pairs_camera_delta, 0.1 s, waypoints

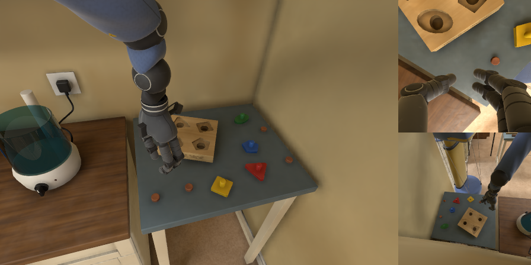R -110 77 599, -5 74 67, 73 49 -48, 33, tips 0 -28 176, 15 27 178, -15 27 178. Base. Camera 551, 5 -74 -67

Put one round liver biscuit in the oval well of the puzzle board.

position x=-11 y=+63 z=-26 rotation rx=-0.3 ry=-0.1 rz=+0.1 grip=+1 thumb thumb_x=+0 thumb_y=+0 thumb_z=+0 index index_x=+0 index_y=+0 index_z=+0 middle middle_x=+0 middle_y=+0 middle_z=+0 | base forward=+0 left=+0 turn_left=+0.0
